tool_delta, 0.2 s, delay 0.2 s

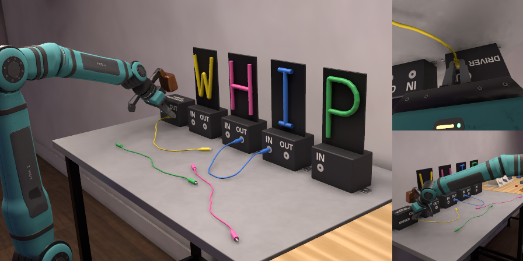R -132 527 1873, 52 77 36, -58 0 82, 11. Camera 579, -2 30 95, 100 6 0

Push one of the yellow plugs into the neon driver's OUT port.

R500501500500500500516
